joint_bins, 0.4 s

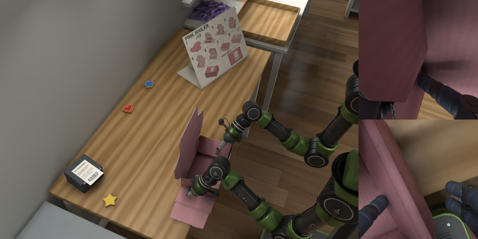R joints -5 3 119 35 -90 118, 525 -124 826, 26 0 -97, -30 -95 -8, 69, tips 0 -45 145, 12 41 147, -12 41 147. L joints -14 7 110 -28 -95 -77, 583 118 803, 45 -31 -84, 12 95 -28, 0, tips 0 7 144, 12 -8 147, -12 -6 145. Torso joints 516. Base. Camera 291 892 2156, 27 -61 -75, -91 -41 0

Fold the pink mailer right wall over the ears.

120 121 132 112 132 59 136 128 129 129 128 128 128 128 128 128 128 128 128 128 128 128 0 128 128 128 128 128 128 128 128 128 128 128 128 128
